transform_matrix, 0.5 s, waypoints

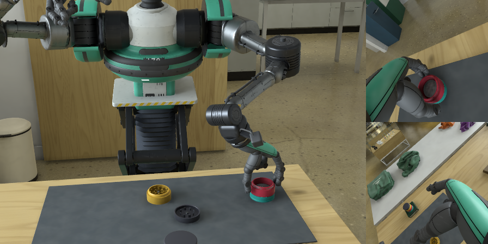R 491 -150 455, 55 65 -52, 65 -73 -22, 96, tips 15 -12 123, 24 105 124, 6 106 125, -10 40 66, -22 39 60. L 550 250 36, 1 1 -100, 39 -92 -1, 68, tips 15 -5 124, 24 -89 125, 6 -89 125, -10 -40 66, -21 -39 59. Camera 1527 -17 590, -93 7 -36, 8 100 -1
right matrix: 0.526 0.650 0.549 0.491 0.217 -0.726 0.652 -0.150 0.822 -0.224 -0.524 0.455; gripper: 0.096; thumb: 0.015 -0.012 0.123; index: 0.024 0.105 0.124; middle: 0.006 0.106 0.125; ring: -0.010 0.040 0.066; little: -0.022 0.039 0.060
left matrix: 0.923 0.385 0.007 0.550 0.385 -0.923 0.011 0.250 0.011 -0.007 -1.000 0.036; gripper: 0.068; thumb: 0.015 -0.005 0.124; index: 0.024 -0.089 0.125; middle: 0.006 -0.089 0.125; ring: -0.010 -0.040 0.066; little: -0.021 -0.039 0.059

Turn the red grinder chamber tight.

right matrix: 0.527 0.650 0.548 0.491 0.217 -0.726 0.652 -0.150 0.822 -0.225 -0.523 0.455; middle: 0.005 0.106 0.125; little: -0.021 0.039 0.060
left matrix: 0.935 0.353 0.006 0.549 0.353 -0.935 0.011 0.252 0.010 -0.008 -1.000 0.034; gripper: 0.041; thumb: 0.016 -0.017 0.124; index: 0.023 -0.080 0.125; middle: 0.006 -0.082 0.125
